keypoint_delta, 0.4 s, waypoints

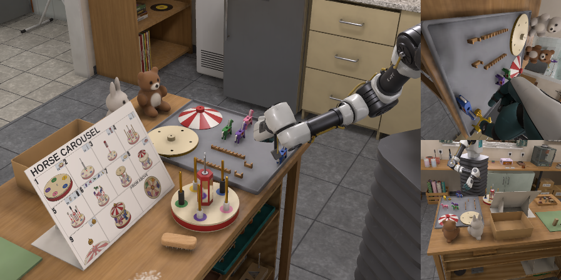R 208 945 1487, 54 62 57, -84 34 42, 17, tips 15 25 124, 15 69 125, 7 44 74, -10 40 66, -22 39 60. Base. Camera 1860, 0 54 84, 100 0 0

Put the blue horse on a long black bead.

R540542521471500530478476533t500501500i500500500m500500500r500500499l500501500 B500500500
